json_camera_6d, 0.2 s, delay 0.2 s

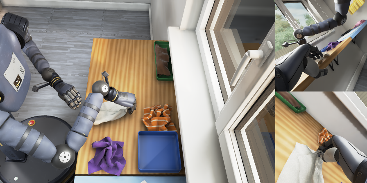R -41 76 1235, 9 58 81, 99 -13 -1, 0, tips 18 45 124, 23 57 127, 5 46 125, -13 47 122, -28 49 110. L -323 76 1252, 51 83 22, -50 7 86, 44, tips 15 -18 124, 21 -76 125, 4 -76 125, -12 -78 122, -27 -79 109. Base. Camera 1846, 5 -59 -80
{"right": {"position": [-0.041, 0.076, 1.235], "rotation": [-0.099, -0.806, 0.584, 0.991, -0.131, -0.012], "gripper": 0.000, "thumb": [0.018, 0.045, 0.124], "index": [0.023, 0.057, 0.127], "middle": [0.005, 0.046, 0.125], "ring": [-0.013, 0.047, 0.122], "little": [-0.028, 0.049, 0.110]}, "left": {"position": [-0.323, 0.076, 1.252], "rotation": [-0.702, 0.549, -0.453, -0.500, 0.073, 0.863], "gripper": 0.044, "thumb": [0.015, -0.018, 0.124], "index": [0.021, -0.076, 0.125], "middle": [0.004, -0.076, 0.125], "ring": [-0.012, -0.078, 0.122], "little": [-0.027, -0.079, 0.109]}, "base": [0.000, 0.000, 0.000]}

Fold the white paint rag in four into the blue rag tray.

{"right": {"position": [-0.052, 0.083, 1.240], "rotation": [-0.097, -0.806, 0.584, 0.991, -0.130, -0.014], "gripper": 0.000, "thumb": [0.020, 0.081, 0.102], "index": [0.019, 0.029, 0.115], "middle": [0.006, 0.036, 0.119], "ring": [-0.013, 0.047, 0.122], "little": [-0.028, 0.049, 0.110]}, "left": {"position": [-0.323, 0.076, 1.252], "rotation": [-0.702, 0.549, -0.453, -0.500, 0.073, 0.863], "gripper": 0.043, "thumb": [0.015, -0.018, 0.124], "index": [0.021, -0.075, 0.125], "middle": [0.004, -0.076, 0.125], "ring": [-0.012, -0.077, 0.122], "little": [-0.027, -0.079, 0.109]}, "base": [0.000, 0.000, 0.000]}
